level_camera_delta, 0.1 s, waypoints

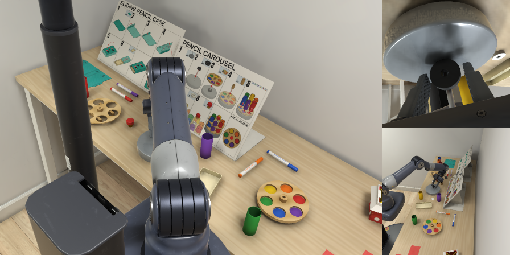R -49 849 993, 9 76 -64, 99 0 13, 48. Base. Camera 907, 5 63 77, 100 -7 0

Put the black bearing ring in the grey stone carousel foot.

R501500499500500500489 B500500500
